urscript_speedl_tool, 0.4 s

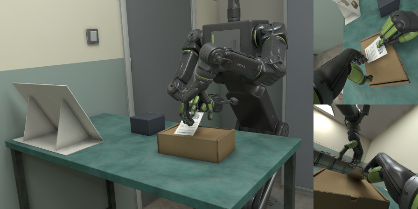R 118 268 1135, -44 46 -77, -42 -87 -28, 0, tips 16 40 124, 17 51 125, 6 45 62, -10 43 56, -22 42 51. L 132 261 1039, 26 97 -4, 91 -26 -33, 50, tips 15 -14 124, 21 -79 125, 4 -80 125, -12 -80 122, -28 -82 109. Base. Camera 399, -1 19 98, 100 6 0

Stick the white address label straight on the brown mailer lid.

speedl(in_tool([-0.013, -0.069, 0.009, 0.00, 0.00, 0.00]), a=5) # right
rq_move(255) # right
set_thumb([0.000, 0.000, 0.000]) # right
set_index([0.000, 0.000, 0.000]) # right
set_middle([0.000, 0.000, 0.000]) # right
set_ring([0.000, 0.000, 0.000]) # right
set_little([0.000, 0.000, 0.000]) # right
speedl(in_tool([0.009, -0.080, 0.028, 0.00, 0.00, 0.00]), a=5) # left
rq_move(122) # left
set_thumb([0.000, 0.000, 0.000]) # left
set_index([0.000, 0.000, 0.000]) # left
set_middle([0.000, 0.000, 0.000]) # left
set_ring([0.000, 0.000, 0.000]) # left
set_little([0.000, 0.000, 0.000]) # left
set_base([0.000, 0.000, 0.000])
